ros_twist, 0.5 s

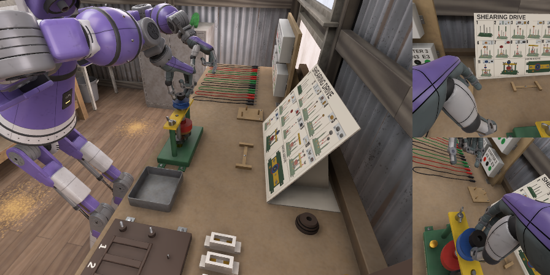R 475 2 200, 0 0 -100, 69 73 0, 27, tips 15 26 124, 23 69 125, 6 67 125, -10 40 65. L 512 206 211, 10 -56 -82, -98 -17 0, 41, tips 15 -8 124, 15 -85 125, 7 -44 74, -10 -40 66. Base. Camera 694 -679 529, -16 80 -58, 98 19 0

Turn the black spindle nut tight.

right_twist: {linear: {x: 0.000, y: -0.001, z: -0.001}, angular: {x: -0.01, y: 0.01, z: -2.00}}
right_gripper: {position: 0.010}
right_thumb: {thumb_x: 0.002, thumb_y: 0.013, thumb_z: -0.003}
right_index: {index_x: 0.000, index_y: -0.007, index_z: -0.001}
right_middle: {middle_x: 0.000, middle_y: -0.008, middle_z: -0.002}
right_ring: {ring_x: 0.000, ring_y: 0.000, ring_z: -0.008}
left_twist: {linear: {x: 0.000, y: 0.000, z: 0.000}, angular: {x: 0.00, y: 0.00, z: 0.00}}
left_gripper: {position: 0.041}
left_thumb: {thumb_x: 0.000, thumb_y: 0.000, thumb_z: 0.000}
left_index: {index_x: 0.000, index_y: 0.000, index_z: 0.000}
left_middle: {middle_x: 0.000, middle_y: 0.000, middle_z: 0.000}
left_ring: {ring_x: 0.000, ring_y: 0.000, ring_z: 0.000}
cmd_vel: {linear: {x: 0.000, y: 0.000}, angular: {z: 0.000}}
